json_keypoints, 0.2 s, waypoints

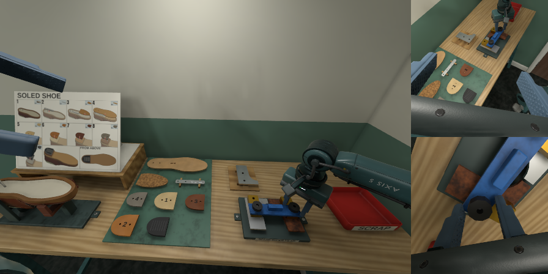R 468 -192 85, 2 -1 -100, 57 82 0, 42. L 244 238 466, 56 -61 -56, -82 -53 -23, 110. Base. Camera 117 18 533, 83 17 -54, 21 -98 0
{"right": {"points": [465.7, -190.7, 205.3, 450.8, -217.4, 85.3, 485.9, -166.7, 85.5]}, "left": {"points": [177.3, 311.2, 533.1, 191.4, 203.0, 451.0, 297.3, 272.1, 481.1]}, "base": [0.0, 0.0, 0.000]}

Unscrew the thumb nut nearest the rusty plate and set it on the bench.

{"right": {"points": [465.6, -190.6, 205.3, 440.9, -206.1, 84.9, 495.7, -177.9, 85.8]}, "left": {"points": [177.3, 311.4, 532.8, 191.3, 203.3, 450.8, 297.3, 272.3, 480.9]}}
